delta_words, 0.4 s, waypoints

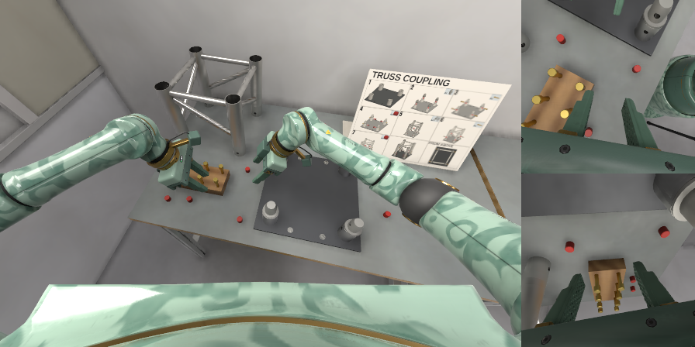R -10 512 345, -50 87 1, -1 1 -100, 64. L -160 480 287, 43 90 5, 6 2 -100, 38. Base. Head 0 57. Camera 635, 0 84 54, 100 0 0

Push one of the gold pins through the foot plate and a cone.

R right 0 tipaway 0 L right 1 tipaway 0 B500500529
